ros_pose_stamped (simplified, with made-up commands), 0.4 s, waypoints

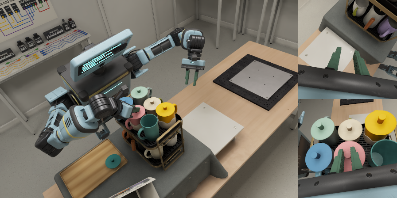R 471 -45 547, -13 68 -72, 98 18 0, 17. L 477 309 453, 24 -52 -82, -91 -42 0, 31. Base. Camera 1081 -349 1237, -61 38 -69, 65 74 -16
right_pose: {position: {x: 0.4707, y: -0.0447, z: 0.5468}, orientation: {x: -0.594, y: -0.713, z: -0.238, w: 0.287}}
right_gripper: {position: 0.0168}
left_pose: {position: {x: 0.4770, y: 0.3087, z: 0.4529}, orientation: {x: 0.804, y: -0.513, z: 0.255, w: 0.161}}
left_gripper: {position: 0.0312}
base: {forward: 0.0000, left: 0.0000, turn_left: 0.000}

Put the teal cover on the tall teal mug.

right_pose: {position: {x: 0.4717, y: -0.0446, z: 0.5468}, orientation: {x: -0.594, y: -0.713, z: -0.238, w: 0.287}}
right_gripper: {position: 0.0338}
left_pose: {position: {x: 0.4771, y: 0.3086, z: 0.4528}, orientation: {x: 0.804, y: -0.513, z: 0.254, w: 0.161}}
base: {forward: 0.0000, left: 0.0001, turn_left: 0.000}
